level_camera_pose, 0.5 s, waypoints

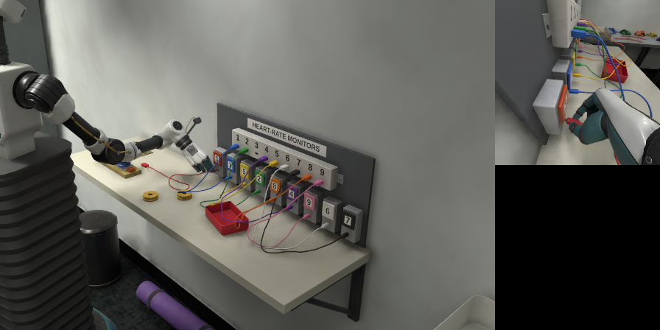R -141 911 2005, 47 84 26, 49 1 -87, 0, tips 17 37 123, 16 57 125, 7 45 62, -10 43 56, -22 42 51. Base. Camera 1829, 0 41 91, 100 -1 0
R465728751547584526549501413000t500500500i500500500m500500500r500500500l500500500 B500500500

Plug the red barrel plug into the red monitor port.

R460730747544584531557500418000t500528487i506470484
